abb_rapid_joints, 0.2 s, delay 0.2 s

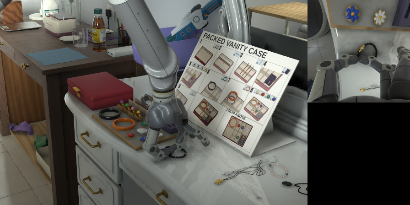R joints 7 42 -5 109 8 27 -41, 596 -97 10, 12 2 -99, 98 17 12, 0, tips 0 -13 158, 30 112 167, 0 8 161, -30 112 167. Torso joints 743. Camera 101 -1038 613, 39 83 -39, 91 -42 2
MoveAbsJ [7.4,42.1,-5.0,109.0,8.3,26.7,-41.1], vmax, fine, tool0;
g_MoveTo 0.0;
Set_thumb [0.0,-13.0,158.2];
Set_index [30.3,111.9,166.6];
Set_middle [0.0,8.3,160.7];
Set_ring [-30.3,112.0,166.6];
Set_torso [742.6];

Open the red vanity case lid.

g_MoveTo 12.9;
Set_thumb [0.0,-19.2,157.7];
Set_index [30.3,124.4,157.1];
Set_middle [0.0,17.0,159.9];
Set_ring [-30.3,124.0,157.3];
